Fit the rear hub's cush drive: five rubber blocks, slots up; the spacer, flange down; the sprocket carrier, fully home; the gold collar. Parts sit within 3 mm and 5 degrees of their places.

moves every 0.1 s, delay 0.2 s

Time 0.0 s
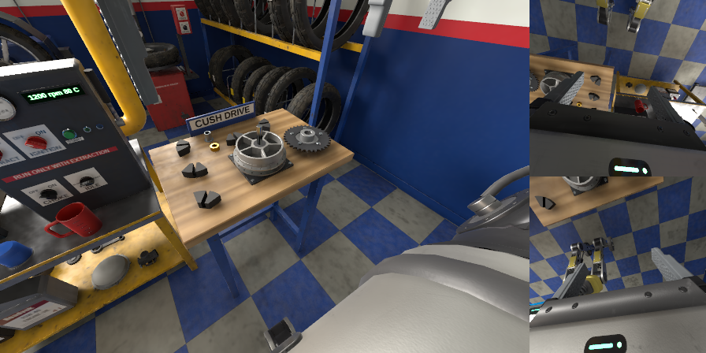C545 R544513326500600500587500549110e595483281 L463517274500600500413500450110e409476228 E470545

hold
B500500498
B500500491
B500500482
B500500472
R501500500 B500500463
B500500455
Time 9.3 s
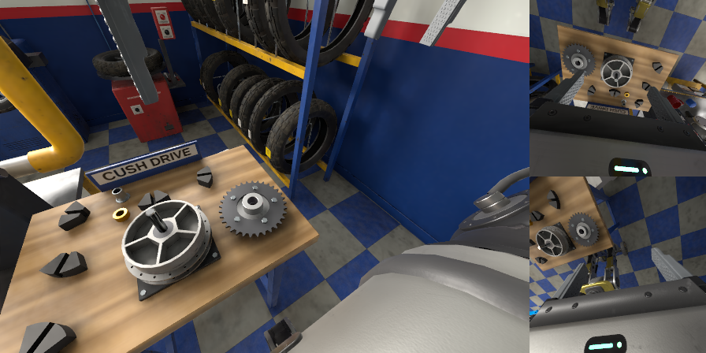C545 R549518332480598501593518533110e604495282 L463517274500600500413500450110e409476228 E470545

R500520517496512515500e513540512
R496522518495512516500e510544515
R490524518493511516500e505544517
R482524518492510516500e500543519
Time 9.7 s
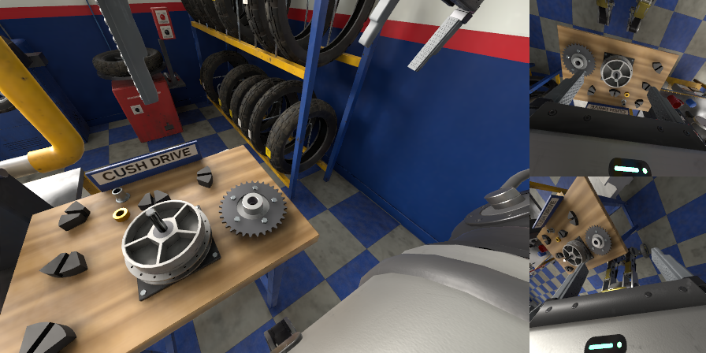C545 R550526338460592501591539514110e609512287 L463517274500600500413500450110e409476228 E470545

R475524518491509516500e496543522
R467523518490507516500e489545524
R459522516489506515500e483544527
R451519513488504513500e477539528
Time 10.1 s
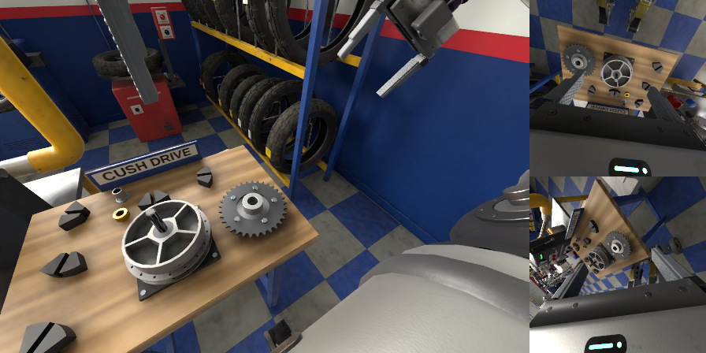C545 R541536346439579497579561495110e607531296 L463517274500600500413500450110e409476228 E470545

R443514509489502512500
R438511505489500510500
R436513502489497507500e460523530
R435518500491493502500e455515530
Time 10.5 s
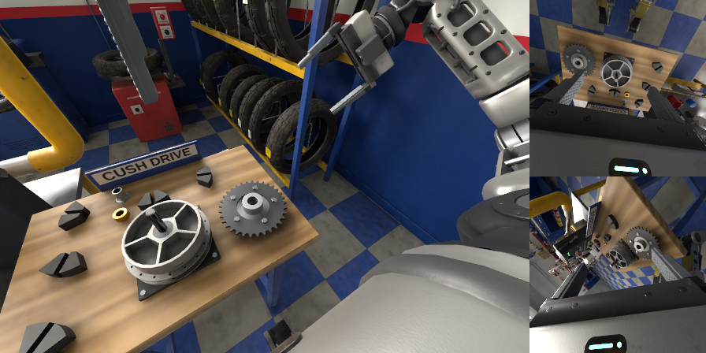C545 R519543351425565488566572480110e594546309 L463517274500600500413500450110e409476228 E470545

R437523498494490496500e451507529
R441526495496488492500e449501526
R446525492499488489500e450494522
R451523489502488487500e451488519
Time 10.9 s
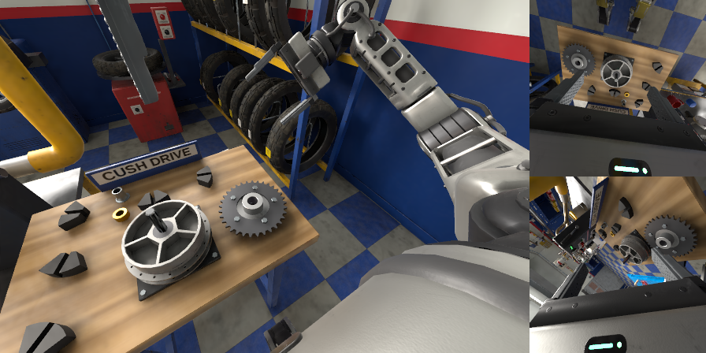C545 R492552350428563471569569479110e573550322 L463517274500600500413500450110e409476228 E470545

R455519488505489485500e452484515
R460517489507490484500e453478512
R465514491509491484500e455476508
R471511493510491484500e458473504
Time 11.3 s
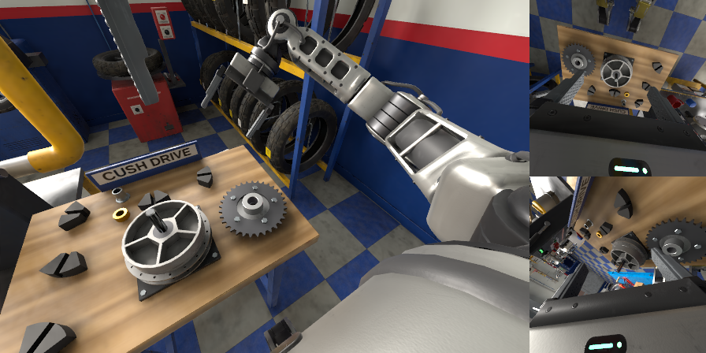C545 R471561346448577463584554494110e552543328 L463517274500600500413500450110e409476228 E470545

R476507496512493485500e462474501
R481504499513494486500e466475498 Le500500500
R485502501513495486500e470476495
R488499503512497488500e471476495
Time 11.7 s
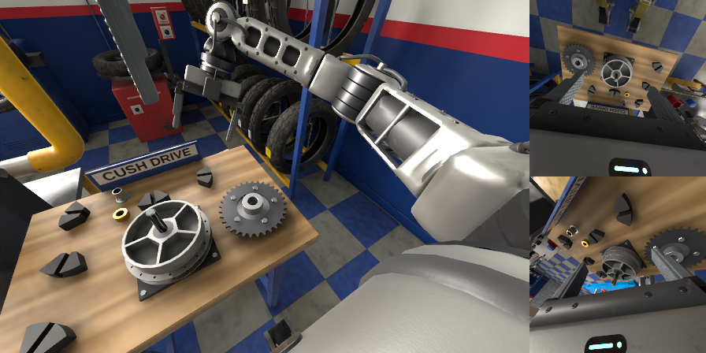C545 R459565343472592472594532512110e536532329 L463517274500600500413500450110e409476228 E470545

R491497504512498489500e478478493
R494495505511498490500e479482493
R495494505510498492500e484485493
R496495505508499494500e487487494
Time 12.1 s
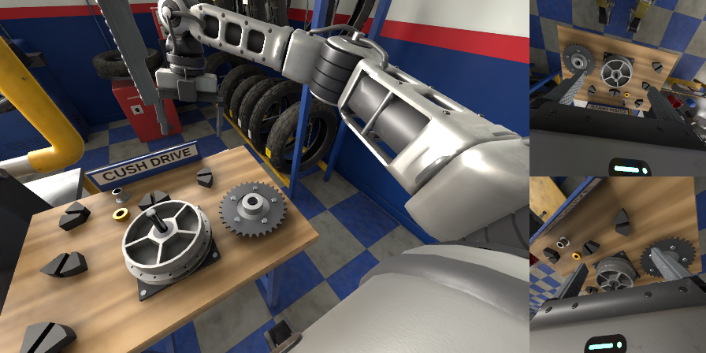C545 R454565345490599488597512521110e525523326 L463517274500600500413500450110e409476228 E470545

R498496504506500495500e490490495
R499497503504500497500
R499498501
R500499501501500500500
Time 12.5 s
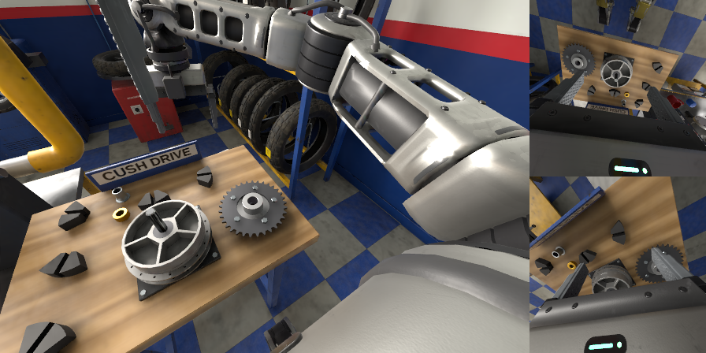C545 R453563346499600498597501523110e520519324 L463517274500600500413500450110e409476228 E470545

hold
R500500500
hold
R500505500 L497501499500498500500
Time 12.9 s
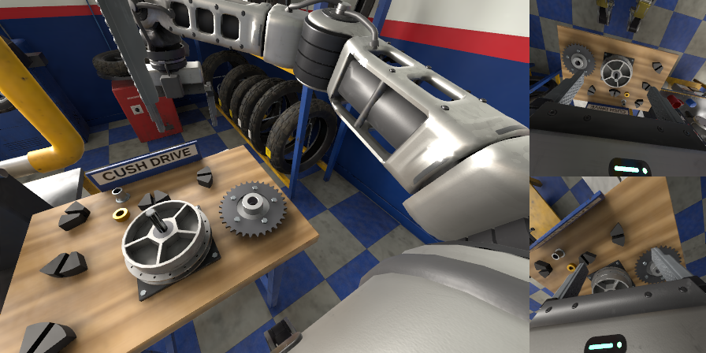C545 R453562347500600500597500523110e520518324 L463517274500600500413500450110e409476228 E470545

R500515500 L490503495500493500500
R500529500500500500460 L479506489500487500460
R500543500500500500460 L468510484500480500460
R499551500500500500460 L461512480500475500468e475508466
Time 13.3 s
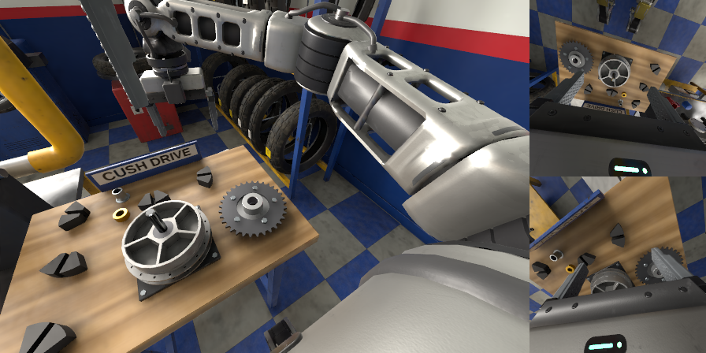C545 R453569347500600500597500523108e521522325 L459518272500600500419500442092e405477225 E470545

R500554500500500500483 L458513478500472500500e476510461
R500549500 L457513478500472500500e477514461
R500538500 L456514478499472500500e478518463
R500524500 L456513478499472501500e480520463
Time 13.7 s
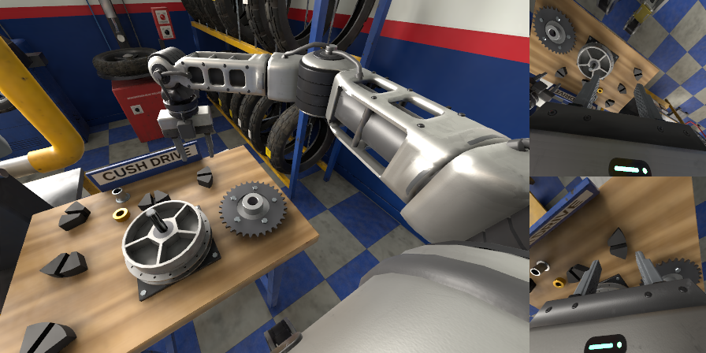C545 R453590347500600500597500523060e522532326 L441524263501600501447501415060e395482209 E470545

R500511500 L457513477500472501500e482523464
L458513478500472501500e484525465
L459513479499473500500e487526468
L463511482499476500500e490524473
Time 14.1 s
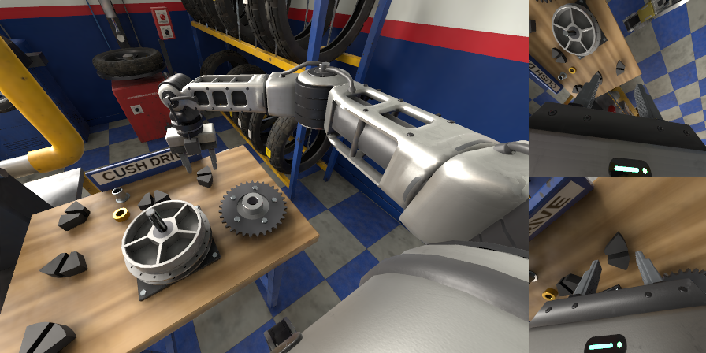C545 R453597347500600500597500523060e521536326 L423530253500600501487501401060e386492193 E470545

L473508486500482501500
L483505491500489501500
hold
L498500500
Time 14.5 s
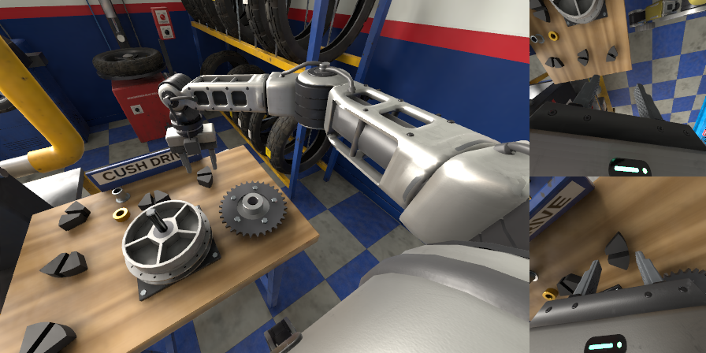C545 R453597347500600500597500523060e521535326 L411533247500600500515500401060e383500184 E470545

hold
hold
L500500500500500500500 E505500
E526500
E558500
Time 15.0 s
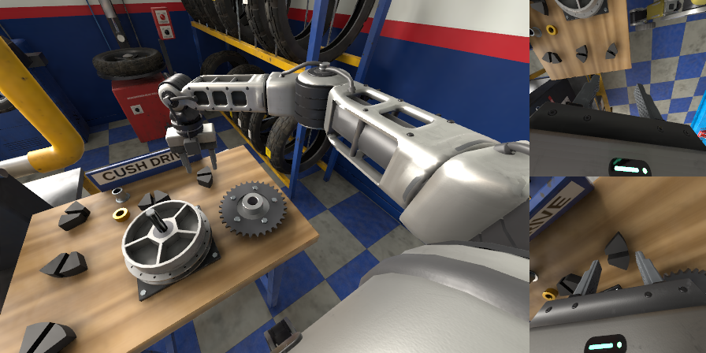C545 R453597347500600500597500522060e522535325 L410534247500600500515500401060e383501184 E471545

E590500
E609500
E609500
E588500
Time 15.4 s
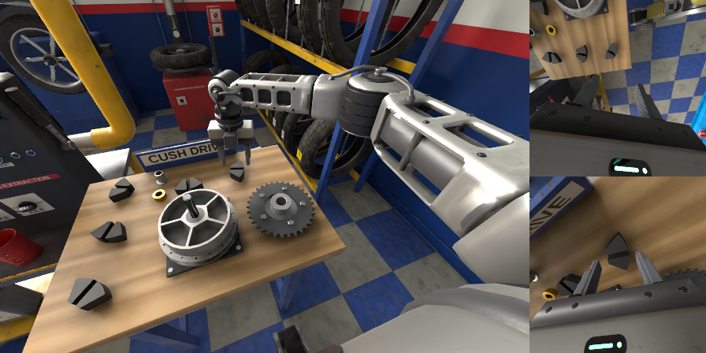C545 R492597355500600500600500492060e551535314 L421534273500600500484500401060e376501221 E488545

E555500
hold
hold
hold
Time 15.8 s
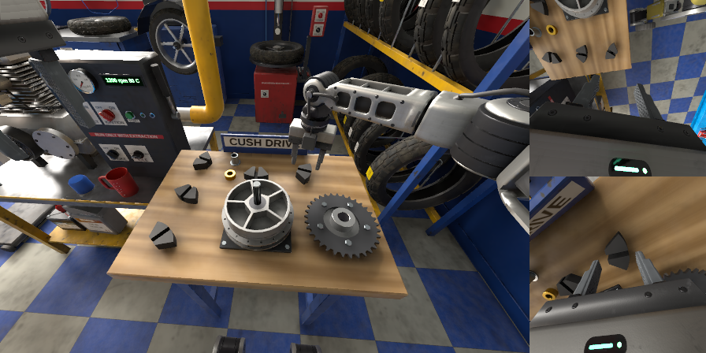C545 R531597351500600500593500462060e575535294 L439534294500600500455500411060e380501258 E506545

hold
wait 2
R500506500
R500513499
R500516499
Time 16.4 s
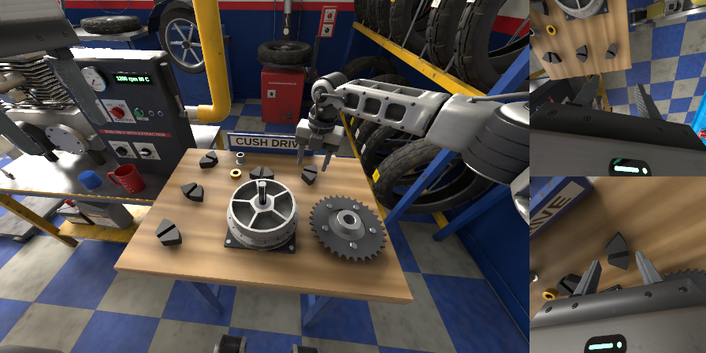C545 R533598350500600500592500461060e576536293 L440534294500600500454500411060e381501259 E506545

R500514500
R500508500
R500503500
hold
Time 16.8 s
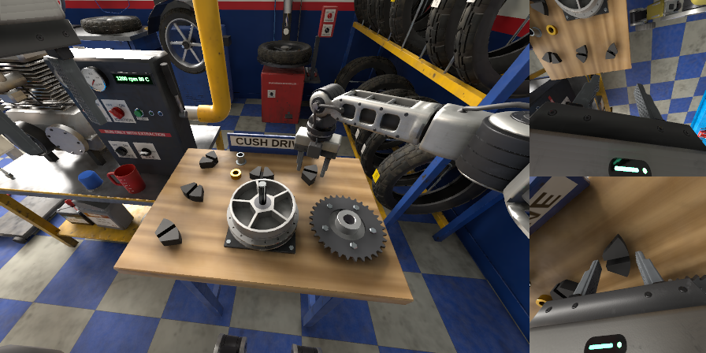C545 R533603350500600500592500461060e575539293 L440534294500600500454500411060e381501259 E506545

R500500500500500500468
hold
hold
hold
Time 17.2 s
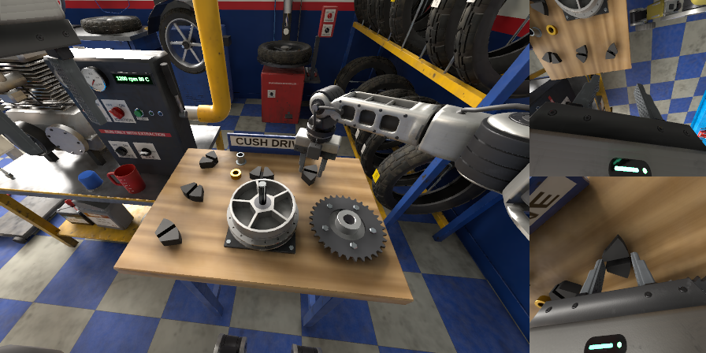C545 R533603350500600500592500461039e575539293 L440534294500600500454500411060e381501259 E506545

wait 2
R499490497500499500500
R496479493500498500500
R489471482500496500500
R482469470500494500500
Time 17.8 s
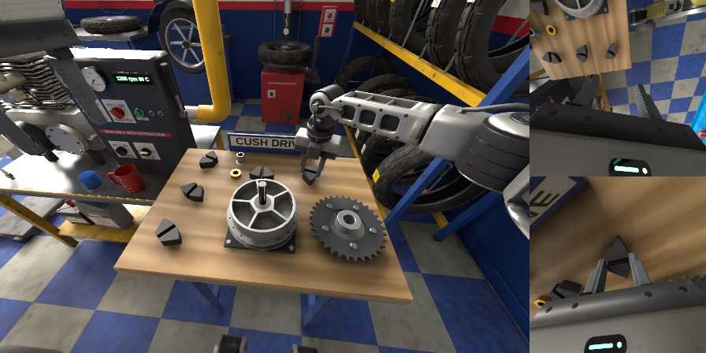C545 R532601349500600500593500462038e577536292 L440534294500600500454500411060e381501259 E506545

R478467464500492500500
R477468462499492500500
R476473460499492500500
R474480458499491500500
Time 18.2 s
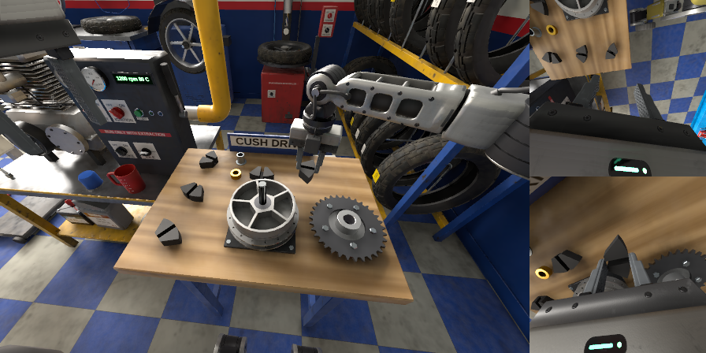C545 R525587337500600501596501471038e581530291 L440534294500600500454500411060e381501259 E506545

R474491457500490500500
R474501458500491500500
R480507467499493500500
R486507478499495500500
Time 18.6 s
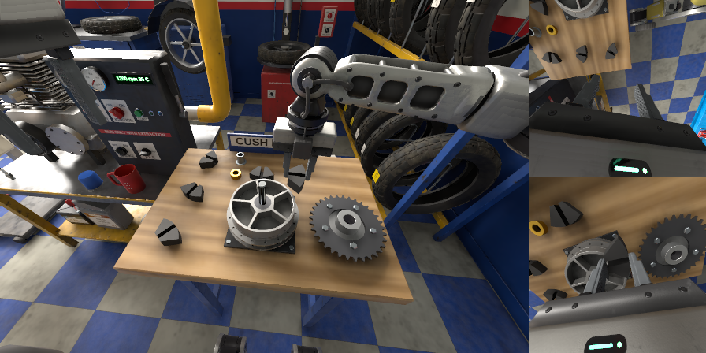C545 R514581319500600501599500484038e580527291 L440534294500600500454500411060e381501259 E506545

R493505489
hold
R500500500
hold
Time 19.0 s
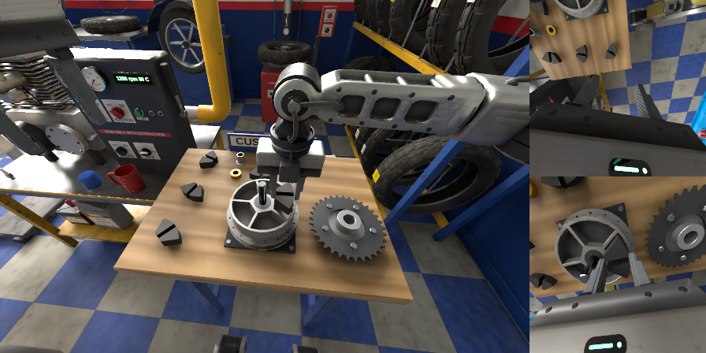C545 R509583311500600500600500490038e578528292 L440534294500600500454500411060e381501259 E506545

hold
R500502500
R500505500
R500506500
R500506500
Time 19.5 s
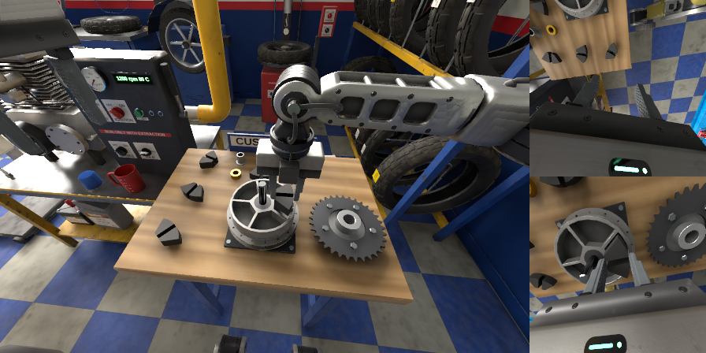C545 R509584311500600500600500490038e578529292 L440534294500600500454500411060e381501259 E506545

R500506500e500500500
R500506500e500499500
R500505500
R500505500
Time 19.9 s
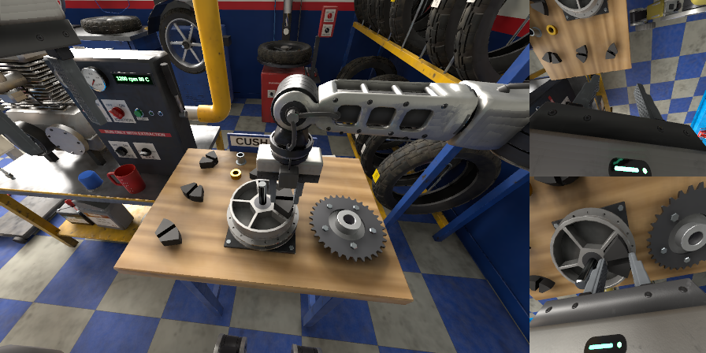C545 R509587311500600500600500490038e578529292 L440534294500600500454500411060e381501259 E506545

R500506500
R500506500
R500505500
R500503500
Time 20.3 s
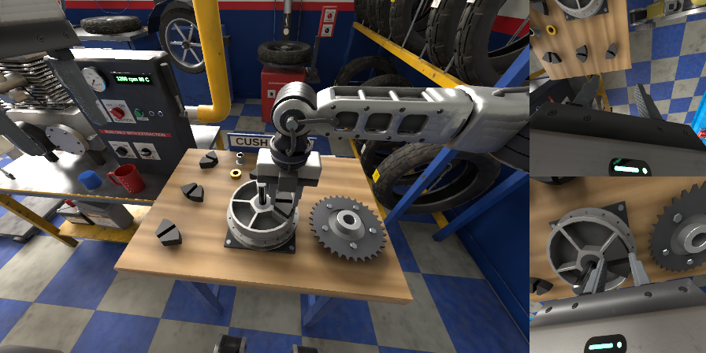C545 R509589311500600500600500490038e578530292 L440534294500600500454500411060e381501259 E506545

hold
hold
R500500500500499500510
R500500500500499500507
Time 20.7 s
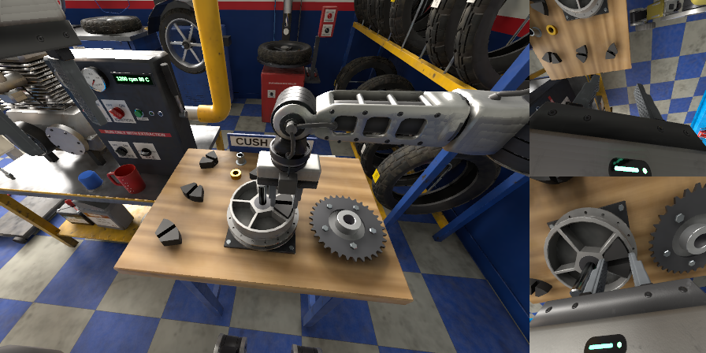C545 R509590311500600500600500490038e578531292 L440534294500600500454500411060e381501259 E506545

R500500500500500500500
hold
hold
hold
hold
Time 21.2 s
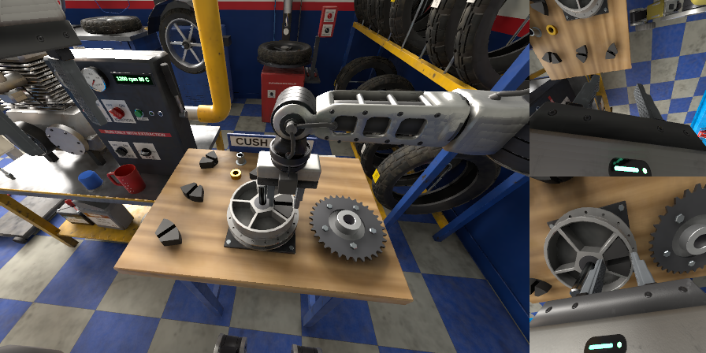C545 R509590311500600500600500491045e578531292 L440534294500600500454500411060e381501259 E506545

R501491500 L500510501500501500500
R506482499 L501521502500503500500
R520480496500501500500 L501535503500505500500
R535484492 L501544504500506500500
R545488491500502500500 L501549504500507500500e495517503
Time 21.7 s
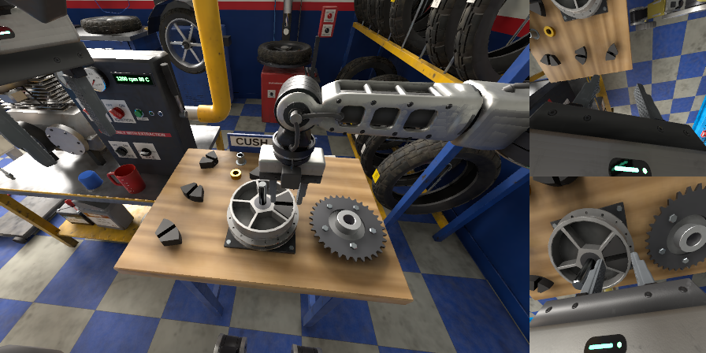C545 R513584310500600500600500490045e582528291 L440542295500600500451500413060e380504260 E506545

R548490490500502500521 L502550505500508500500e495515503
R549491490500502500500 L502551505500508500500e497514505
R548491490500502500500 L501551505500507500500e498518508
R548492490499502500500 L501551504500507500500e498520509
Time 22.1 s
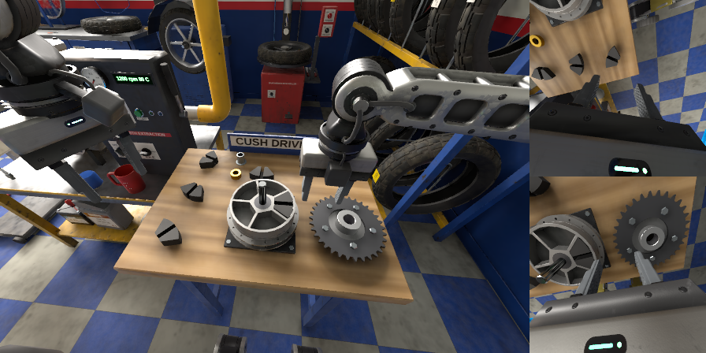C545 R532579306500600501599501488066e600526280 L440563297500600500441499419060e378511262 E506545

R548492490499502499500 L501551504501507500500e498520509
R547491491 L501549505501507500500e500519510
R543492492500502499500 L501545505500507500500
R534494493 L501535503500505500500
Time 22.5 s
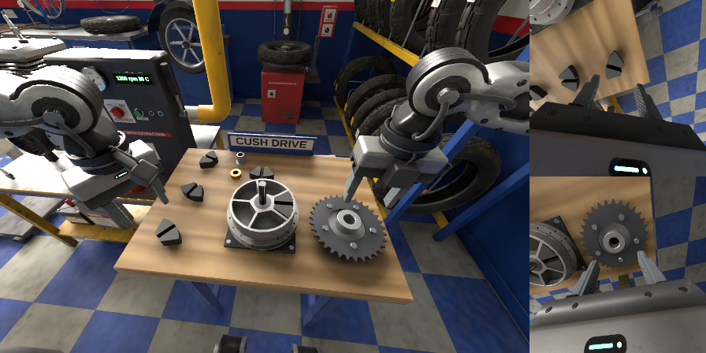C545 R553576302500600500599500485066e615526264 L441586299500600500433500426060e378519267 E506545

R523496495 L501524502500503500500e501512506
R511498497 L500512501
hold
L500500500
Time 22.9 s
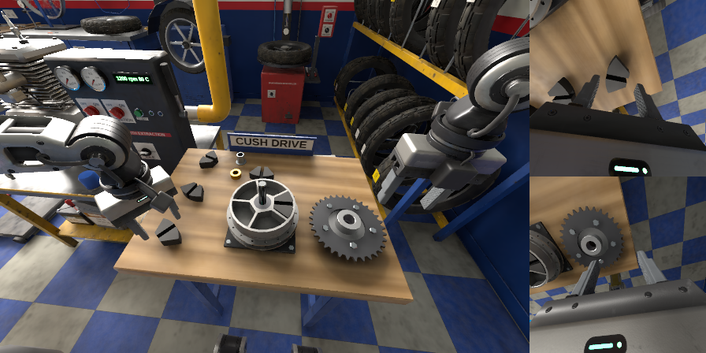C545 R563574299500600500599500484066e620526255 L441597300499600499429499429060e379524270 E506545

R500500501
L500501500
L501506500500500499500
L501511500
L500514500
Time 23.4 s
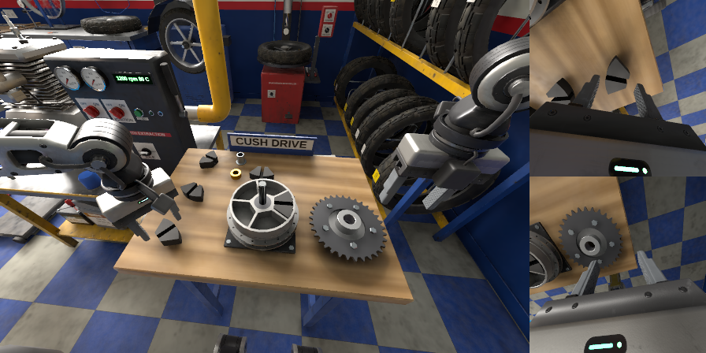C545 R564574300500600500599500484066e620526256 L441597300500600500429500429060e379524270 E506545

L500513501
L500508500
hold
hold
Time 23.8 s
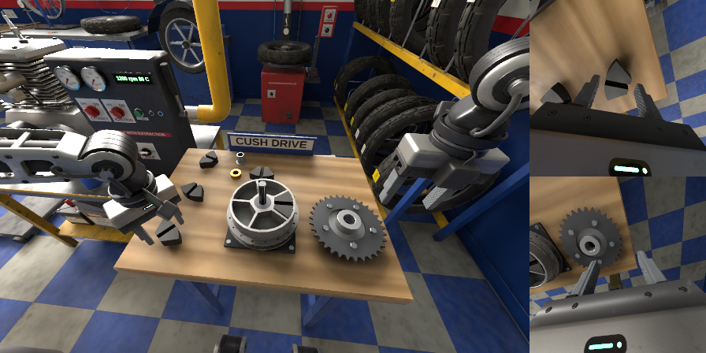C545 R563574300500600500599500484066e620526256 L441603300500600500429500429060e379526271 E506545

L500500500500500500467
hold
hold
hold
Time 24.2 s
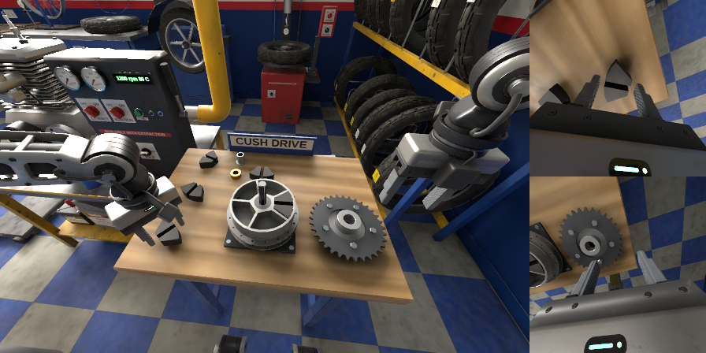C545 R563574300500600500599500484066e620526256 L441603300500600500429500429041e379526271 E506545

hold
hold
L503490503500499500500
L507480507500498500500
L517474517501496500500
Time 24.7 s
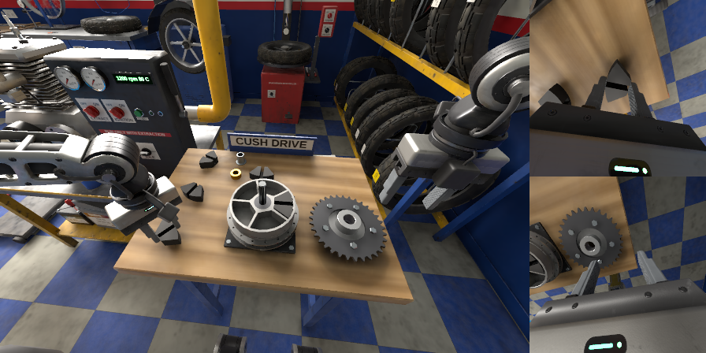C545 R563574300500600500599500484066e620526256 L442602300500600500430500429038e379525271 E506545

L526473525500495500500
L533471529500494500500e531478533
L537471528500493500500
L539472525500492500500
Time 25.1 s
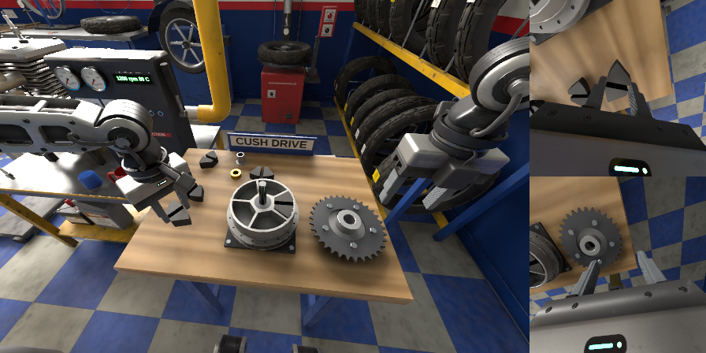C545 R563574300500600500599500484066e620526256 L452590310500600500435500424038e388518281 E506545

L541475522500492500500
L545482519501492500500
L550490516501492500500e545489525
L552495512500492499500e547491522
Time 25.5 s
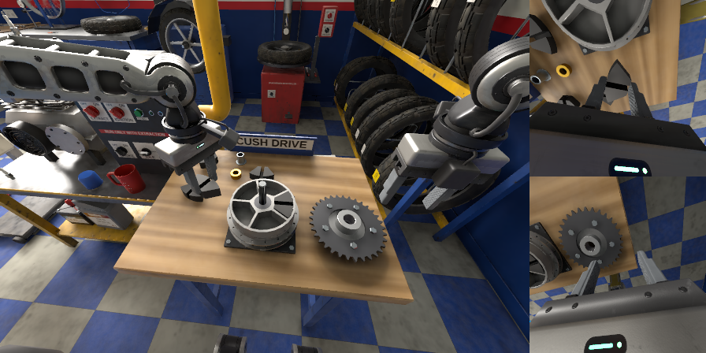C545 R563574300501600500599500484066e620526256 L469579320500600500444500417038e404511293 E506545

L553497508500492499500
L552501503500492499500
L548505499500492500500
L534511498
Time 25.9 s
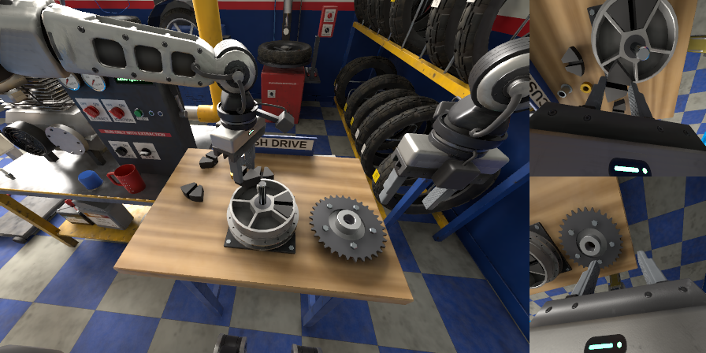C545 R563574300500600500599500484066e620526256 L492578323500600499455499411038e425509302 E506545

L518514498501497500500
L506510499
L502504500
hold
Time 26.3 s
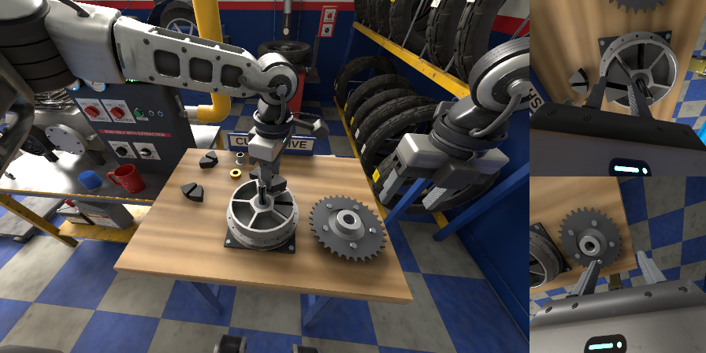C545 R563574300500600500599500484066e620526256 L502583323500600500460500408038e434511305 E506545

hold
L499500500
L499502501
L499504502
L500505502
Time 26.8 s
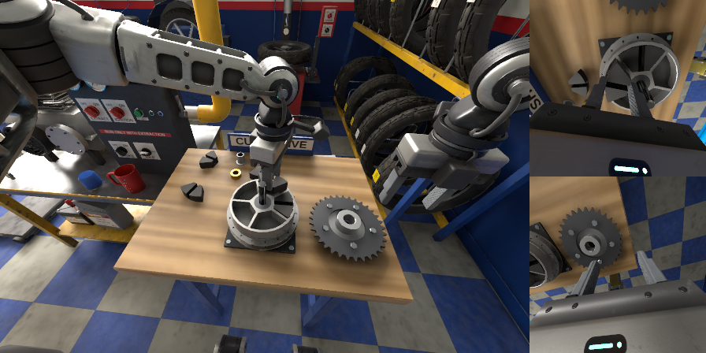C545 R563574300500600500599500484066e620526256 L502584323500600500460500408038e434512305 E506545

L500505501
L500506500
L500506499500499499500
L500506499
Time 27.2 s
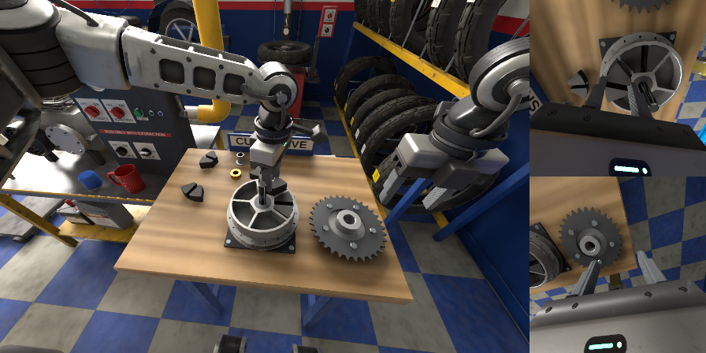C545 R563574300500600500599500484066e620526256 L502586323500600500460500408038e434513305 E506545

L500506500500500500500
L500506500
L500505500
L500504500
